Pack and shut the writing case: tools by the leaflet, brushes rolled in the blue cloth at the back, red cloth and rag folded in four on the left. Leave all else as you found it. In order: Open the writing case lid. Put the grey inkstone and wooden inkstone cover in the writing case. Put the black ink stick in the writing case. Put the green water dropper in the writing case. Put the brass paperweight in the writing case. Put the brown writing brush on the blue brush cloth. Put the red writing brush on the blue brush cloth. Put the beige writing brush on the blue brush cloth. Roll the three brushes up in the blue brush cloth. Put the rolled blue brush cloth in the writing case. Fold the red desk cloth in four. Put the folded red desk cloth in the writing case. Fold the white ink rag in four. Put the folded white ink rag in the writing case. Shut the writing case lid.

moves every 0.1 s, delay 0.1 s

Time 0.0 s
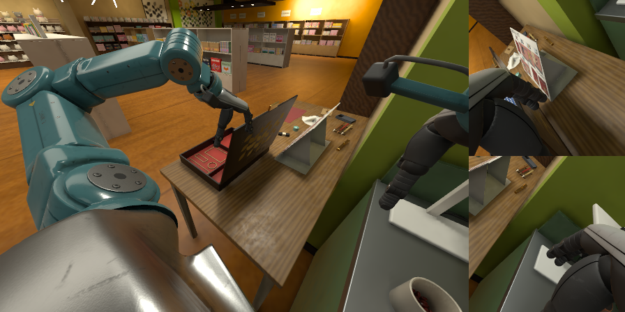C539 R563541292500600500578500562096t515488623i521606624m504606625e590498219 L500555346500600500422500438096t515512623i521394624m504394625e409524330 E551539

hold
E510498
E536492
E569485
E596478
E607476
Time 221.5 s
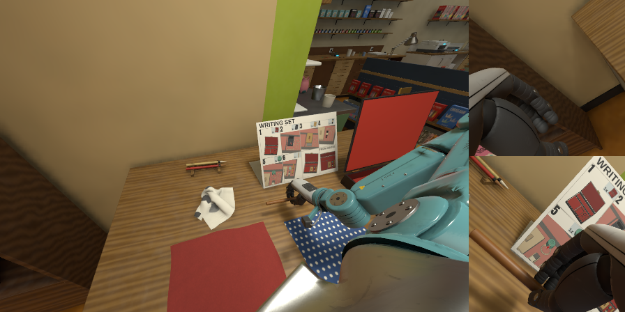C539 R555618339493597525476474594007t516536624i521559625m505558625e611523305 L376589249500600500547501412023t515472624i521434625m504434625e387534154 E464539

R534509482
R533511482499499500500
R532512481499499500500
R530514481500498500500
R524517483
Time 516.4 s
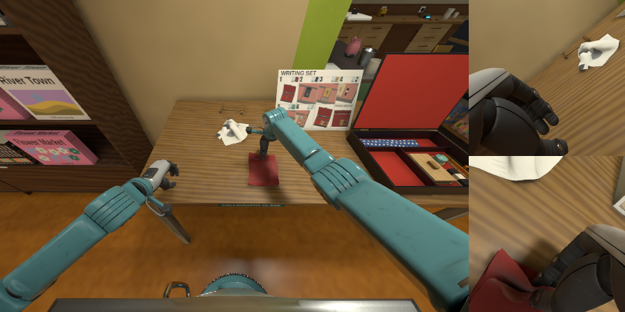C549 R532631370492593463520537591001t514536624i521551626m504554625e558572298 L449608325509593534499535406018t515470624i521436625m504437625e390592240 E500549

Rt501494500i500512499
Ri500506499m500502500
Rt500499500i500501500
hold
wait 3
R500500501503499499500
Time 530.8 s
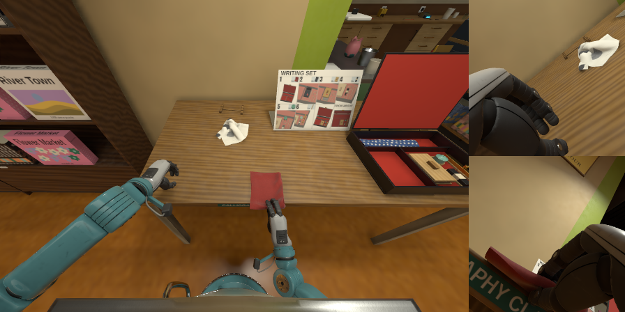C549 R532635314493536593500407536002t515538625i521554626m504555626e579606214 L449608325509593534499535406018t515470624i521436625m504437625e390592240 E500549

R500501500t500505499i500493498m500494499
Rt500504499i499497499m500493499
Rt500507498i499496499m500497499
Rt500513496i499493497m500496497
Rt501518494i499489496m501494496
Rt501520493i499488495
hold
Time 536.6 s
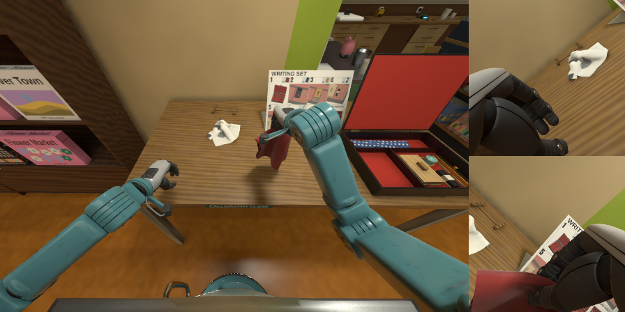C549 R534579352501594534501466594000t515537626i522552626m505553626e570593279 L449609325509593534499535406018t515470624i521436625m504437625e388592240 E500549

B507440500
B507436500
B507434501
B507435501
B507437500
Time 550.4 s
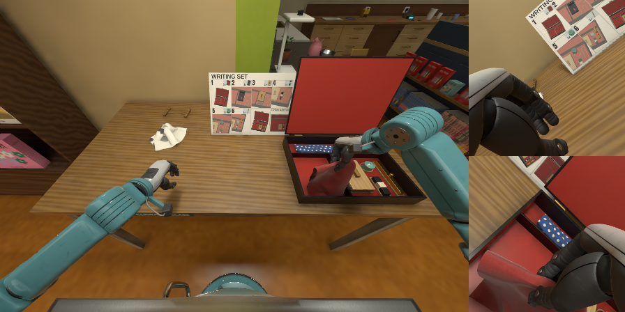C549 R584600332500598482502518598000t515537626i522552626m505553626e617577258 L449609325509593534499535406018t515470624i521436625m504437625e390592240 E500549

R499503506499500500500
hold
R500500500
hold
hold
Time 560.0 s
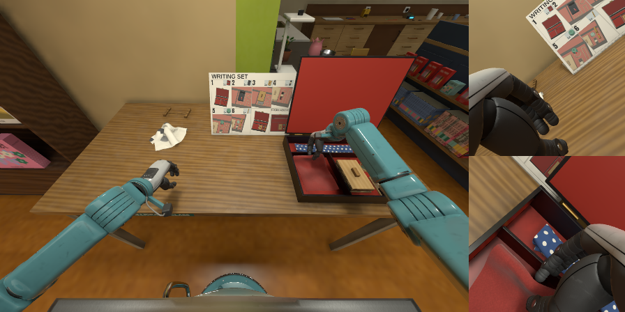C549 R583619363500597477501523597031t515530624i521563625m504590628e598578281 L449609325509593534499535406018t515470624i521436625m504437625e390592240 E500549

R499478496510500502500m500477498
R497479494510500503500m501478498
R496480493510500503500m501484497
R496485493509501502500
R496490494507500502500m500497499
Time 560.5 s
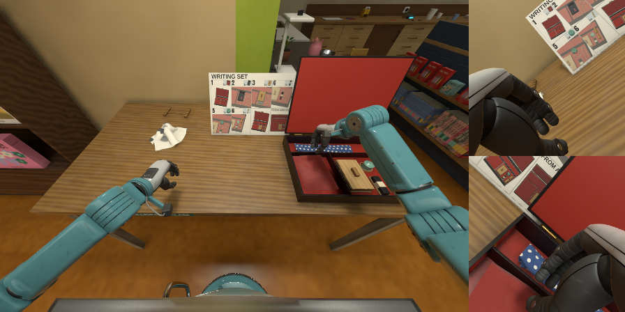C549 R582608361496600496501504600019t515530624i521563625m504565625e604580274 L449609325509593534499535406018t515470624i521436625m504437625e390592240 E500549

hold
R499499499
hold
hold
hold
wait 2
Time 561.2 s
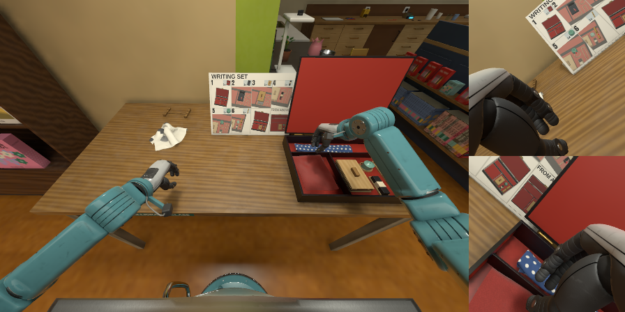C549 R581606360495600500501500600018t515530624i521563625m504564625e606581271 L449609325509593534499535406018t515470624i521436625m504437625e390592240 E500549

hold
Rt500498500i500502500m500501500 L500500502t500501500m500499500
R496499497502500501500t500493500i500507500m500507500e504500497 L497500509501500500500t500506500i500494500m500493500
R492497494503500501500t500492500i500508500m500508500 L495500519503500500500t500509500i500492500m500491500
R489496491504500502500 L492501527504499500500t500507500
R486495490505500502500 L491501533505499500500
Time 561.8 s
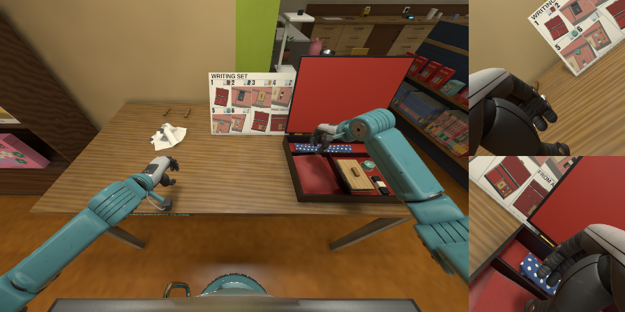C549 R579605359494600503501497600031t515524624i521570625m504570625e607581269 L447608331509593537499537407031t515476624i521430626m504430625e390592241 E500549

R484496489506500502500 L489501537506499500500
R483496488506500503500 L488501540506499500500
R482496487506500503500 L488502541507499500500
R482497487507500503500 L488502541507499500500
R482498488507499503500 L487503540507499500500e506498519
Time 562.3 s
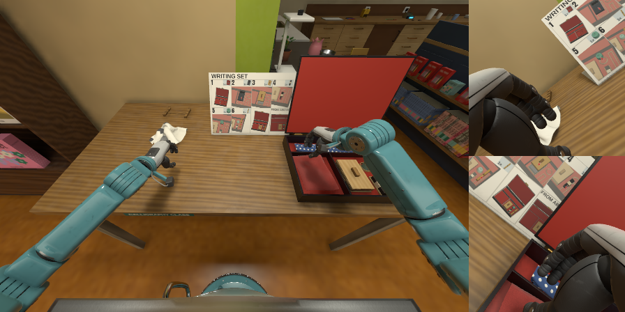C549 R570603353489598514501486599034t515522624i521571625m504572625e607585263 L442609351509588546501546411035t515478624i521428626m504428625e394593249 E500549

R482499488507499503500 L486503540506499500500e507497520
R482500487507500502500 L486504541506500500500e509498520
R482501487507500501500 L487504540506500500500e512499521
R481501487506499501500 L487506540506500501500e513499522
R481501487506499501500 L487509540506500501500e514498523
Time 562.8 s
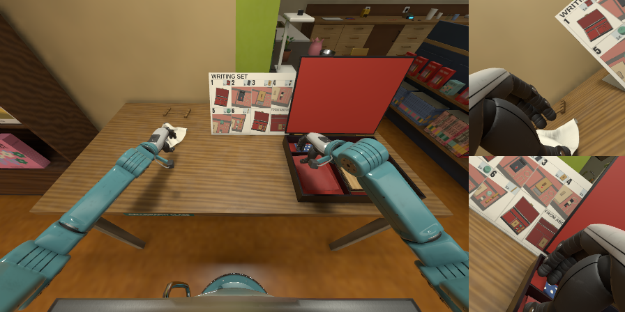C549 R560602347486595527501473596034t515522624i521571625m504572625e606590255 L435611373508583556501556417035t515478624i521428626m504428625e398592260 E500549

R482502487507500501500 L486511539506500500500
R482502488507500501500 L486513538505499500500
R483502488506499501500 L487513535505499500500
R485503490506499501500 L489513531504500500500
R488503492505500501500 L491510524503500500500
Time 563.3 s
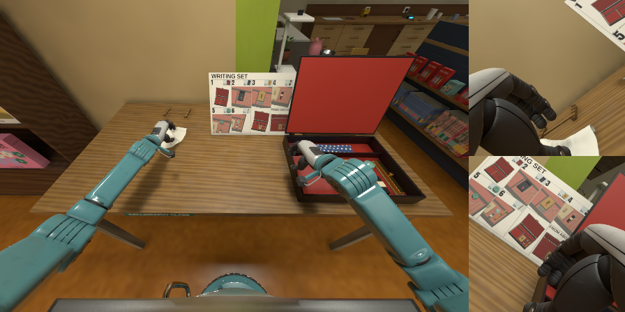C549 R551603340484591538501462592034t515522624i521571625m504572625e602596248 L428617394508577563502563423035t515478624i521428626m504428625e407590273 E500549

R491501494503500500500 L493508518503500500500
R495501496502500500500 L495505510
hold
hold
hold
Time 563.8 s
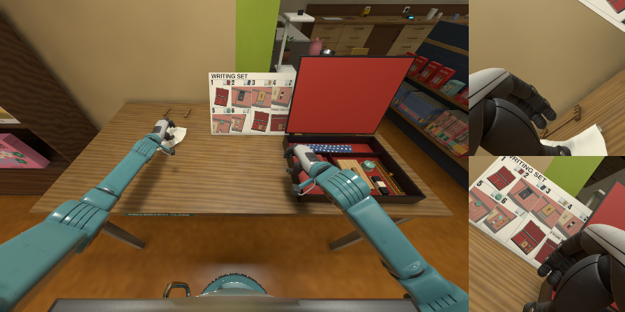C549 R547604338483589542501457590034t515522624i521571625m504572625e599599244 L425620400508575566501566425035t515478624i521428626m504428625e412587280 E500549

L501502503499499500500
L501504506499498501500
L501506509499498501500
L501509510498497501500
L501511510498496502500
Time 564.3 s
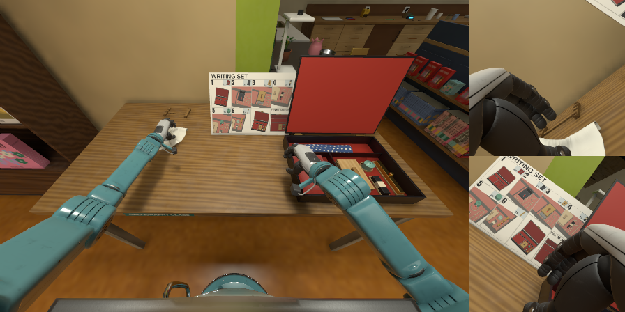C549 R547603338483589542501457590034t515522624i521571625m504572625e599599244 L425622403506576565503565424035t515478624i521428626m504428625e416586283 E500549

L501513508498496502500
L501513506499497502500
L500514503500498501500
L500512501500498501500
L500509500
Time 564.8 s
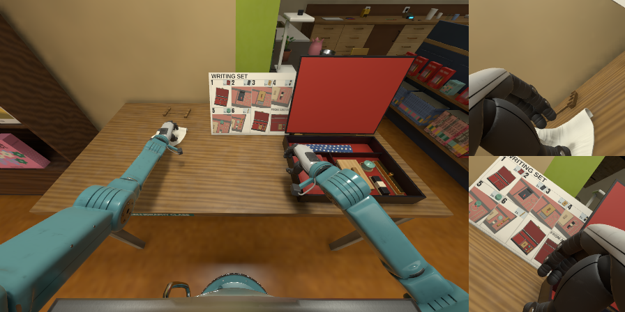C549 R547603338483589542501457590034t515522624i521571625m504572625e599599244 L425629406500577563505563423035t515478624i521428626m504428625e427583289 E500549

hold
L500502500
hold
hold
hold
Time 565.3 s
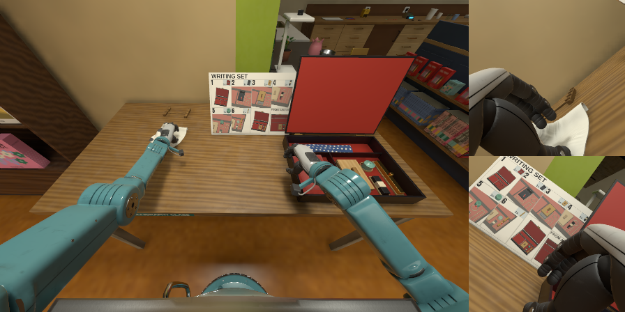C549 R547603338483589542501457590034t515522624i521571625m504572625e599599244 L426631406499578563505563423034t515478624i521428626m504428625e430582291 E500549

L500499496
L504499491500501499500
L508501486500502499500
L510501483501503499500
L512500482501503498500
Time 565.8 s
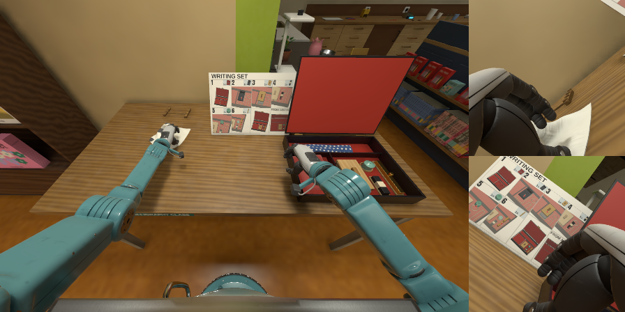C549 R547603338483589542501457590034t515522624i521571625m504572625e599599244 L428631402501577563504563423034t515478624i521428626m504428625e427588285 E500549

L512500481501503498500
L513500481501503499500
L514501481500503499500
L515500482500504498500
L514500483501504498500
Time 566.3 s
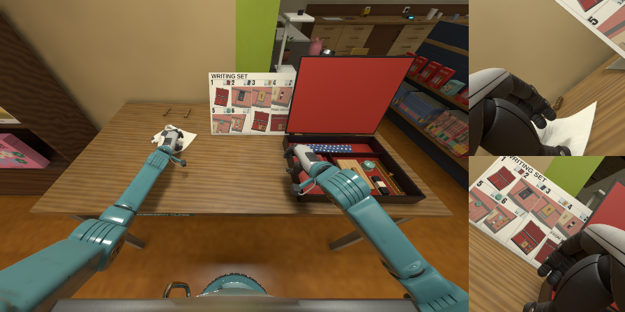C549 R547603338483589542501457590034t515522624i521571625m504572625e599599244 L435630392506577564502564423034t515478624i521428626m504428625e422596273 E500549

L515501483501504498500
L516501484501504499500
L517500485501504499500
L517500485501504499500
L516500487500503498500
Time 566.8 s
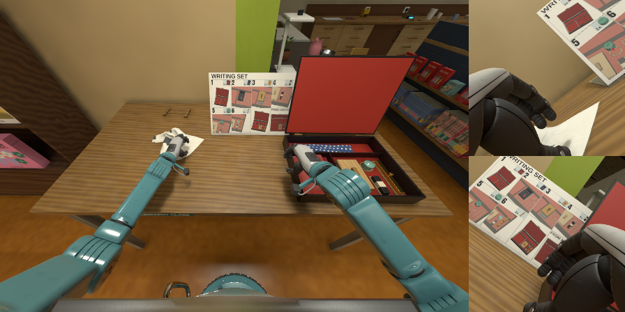C549 R547603338483589542501457590034t515522624i521571625m504572625e599599244 L443630383513575564498565424034t515478624i521428626m504428625e420600265 E500549

L514500489500503498500
L512500491
L509501493500502500500
L505500497
hold
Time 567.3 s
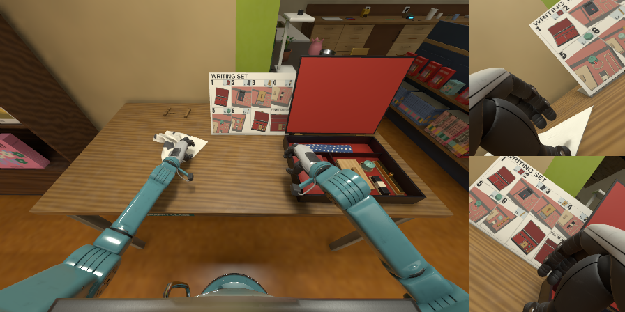C549 R547603338483589542501457590034t515522624i521571625m504572625e599599244 L450630378517575564496565424034t515478624i521428626m504428625e420603261 E500549

L500500500
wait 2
L498496502
L495492504
L493493507
L492498508
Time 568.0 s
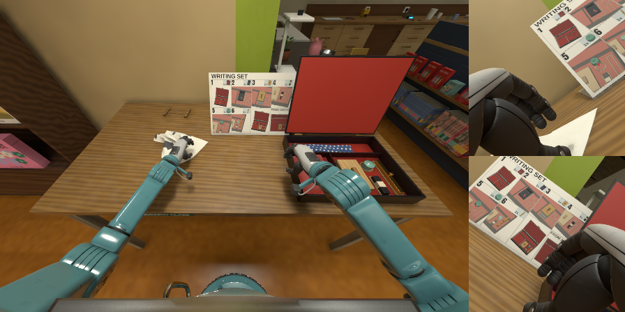C549 R547603338483589542501457590034t515522624i521571625m504572625e599599244 L449628379517575564496565424034t515478624i521428626m504428625e419602261 E500549

L493504507
L495508504
L498507502
hold
hold
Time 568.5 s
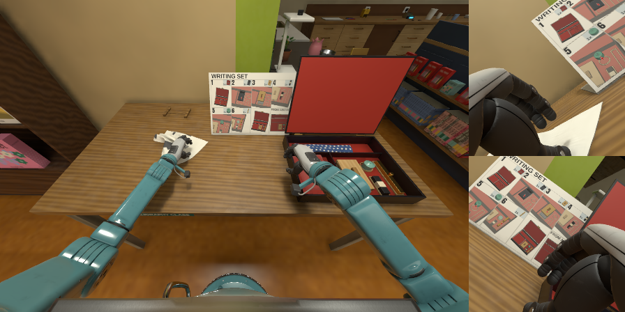C549 R547603338483589542501457590034t515522624i521571625m504572625e599599244 L446630382517575564496565424034t515478624i521428626m504428625e418600264 E500549

hold
L504500497500500499500
L508500494500501499500
L511501490
L512500488500501500500
L513500487500502499500
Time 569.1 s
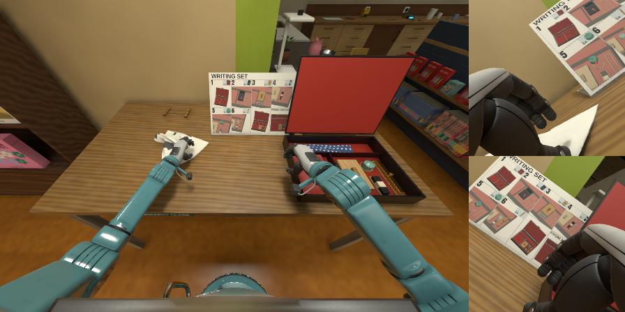C549 R547603338483589542501457590034t515522624i521571625m504572625e599599244 L450631379518575564496565424034t515478624i521428626m504428625e419602262 E500549

L514500486500502499500
L514501485500502499500
L514500485500502499500e499504488
L513500484500502499500
L512500484500502499500t500501500
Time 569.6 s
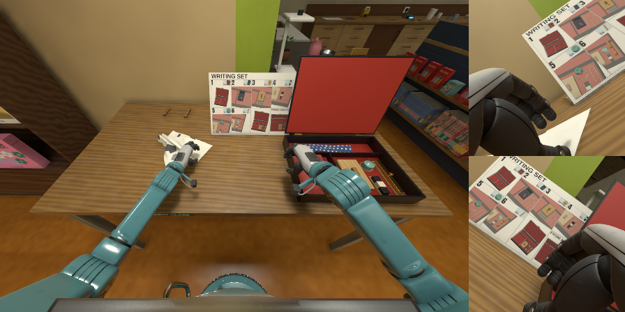C549 R547603338483589542501457590034t515522624i521571625m504572625e599599244 L457630371522575563494565425034t515478624i521428626m504428625e420604256 E500549

L512501483
L512501483500501500500
L511500482500501500500
L511500482500502500500
L510500482
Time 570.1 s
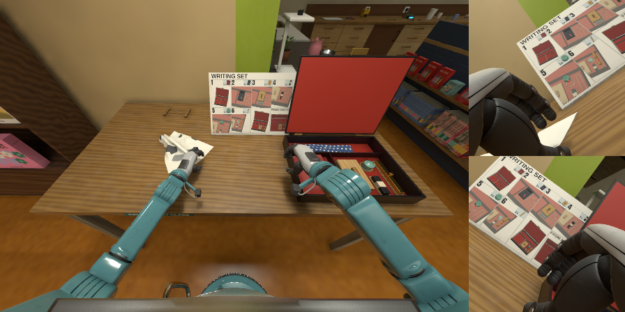C549 R547603338483589542501457590034t515522624i521571625m504572625e599599244 L463630361524574562493565425035t515478624i521428626m504428625e421607248 E500549

L509500482
L508500483500501500500
L507500485
L506501488500501500500
L504500491
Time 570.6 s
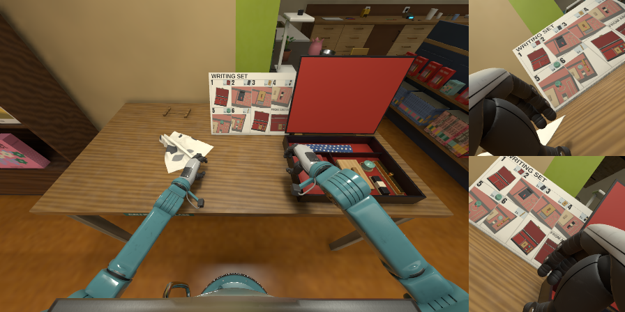C549 R547603338483589542501457590034t515522624i521571625m504572625e599599244 L468630353525574562491565425035t515478624i521428626m504428625e423609240 E500549

L502500494
hold
hold
hold
L499494505500500501500
L498489509500499501500
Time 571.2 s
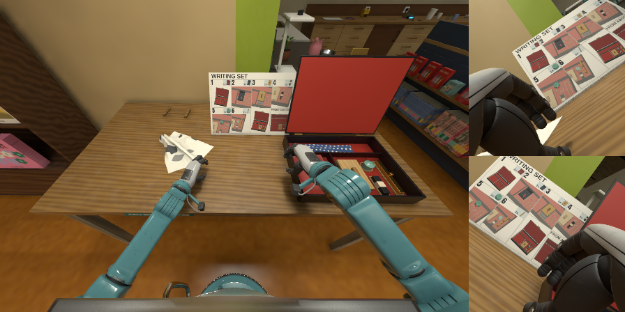C549 R547603338483589542501457590034t515522624i521571625m504572625e599599244 L468630351525574562491566425035t515478624i521428626m504428625e423609238 E500549

L496486515500498502500
L495488520500497502500
L493491526500497502500
L491494529500497502500
L491496531500496502500
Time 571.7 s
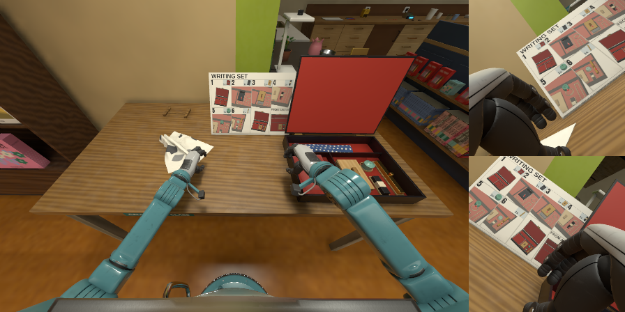C549 R547603338483589542501457590034t515522624i521571625m504572625e599599244 L466625360521575563492565425035t515478624i521428626m504428625e423608246 E500549

L491498531499496502500
L491498530499497502500
L491499530500497502500
L492501530500497501500
L493504530500497501500
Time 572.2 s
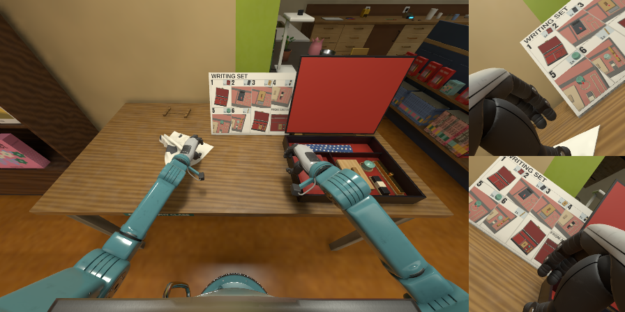C549 R547603338483589542501457590034t515522624i521571625m504572625e599599244 L461624376514576563494564424035t515478624i521428626m504428625e426604260 E500549

L494508525500497501500
L496513519500498501500
L497515510
L499514504
L500509501
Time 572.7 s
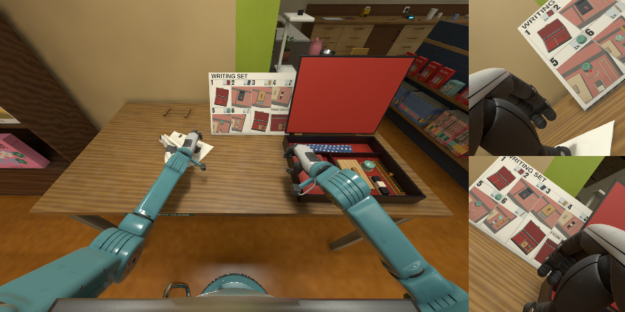C549 R547603338483589542501457590034t515522624i521571625m504572625e599599244 L458629388511577563496564423035t515478624i521428626m504428625e432601270 E500549

L500503500
hold
hold
hold
L503501496
L506501492500501500500t499503501
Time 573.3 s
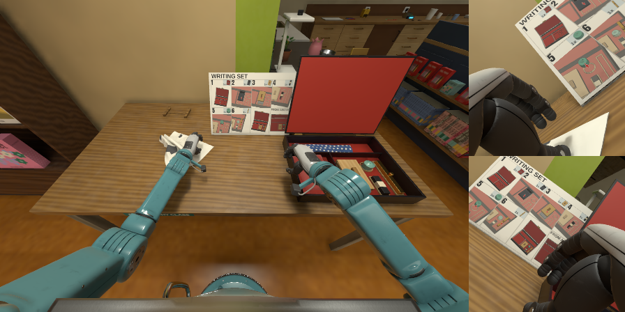C549 R547603338483589542501457590034t515522624i521571625m504572625e599599244 L458631388510577564496564423033t515477624i521428626m504428625e433601270 E500549

L510501489500502499500
L511501487500502499500t500504501
L513501485500503499500
L514501484500503499500
L514501484500503499500t501505500e498505487
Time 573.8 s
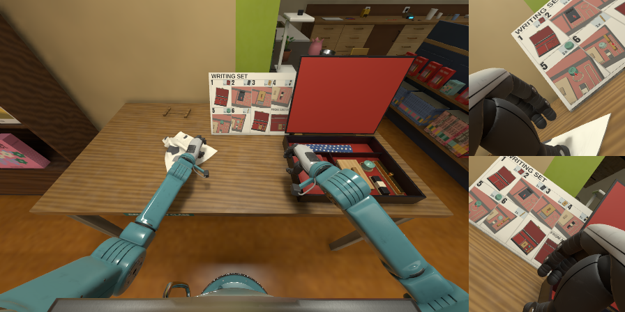C549 R547603338483589542501457590034t515522624i521571625m504572625e599599244 L464631381514576563494564424033t515476625i521428626m504428625e433603265 E500549

L515501483501503499500e499505487
L514502483501503499500t501505500
L514501483500503499500
L515501484t500505501
L515501484500502499500t500505501
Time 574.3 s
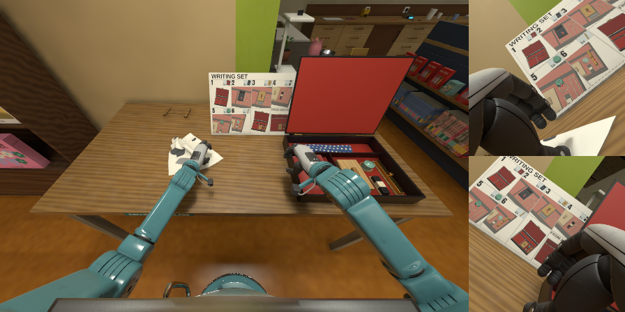C549 R547604339483589542501457590034t515522624i521571625m504572625e599599244 L471631372518576563491565425034t515478624i521428626m504428625e432606258 E500549

L515502483500503498500t500505501
L514502483500503499500
L513502485500503499500
L512502486t501506501
L510502489500502499500
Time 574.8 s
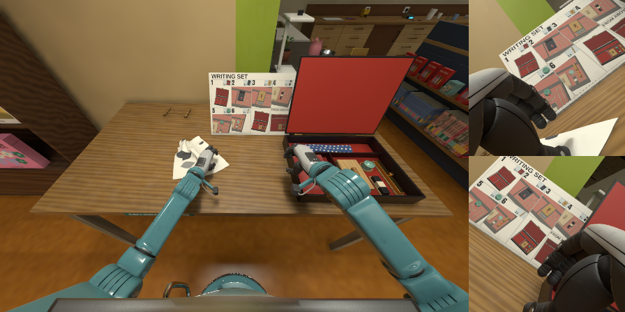C549 R547604339483589542501457590034t515522624i521571625m504572625e599599244 L478631364522575562489565425034t515478624i521428626m504428625e434608252 E500549

L507502492
L504502495
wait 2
Lt500507500
R499500501 L500501500
R493502504501500500500 L500497500
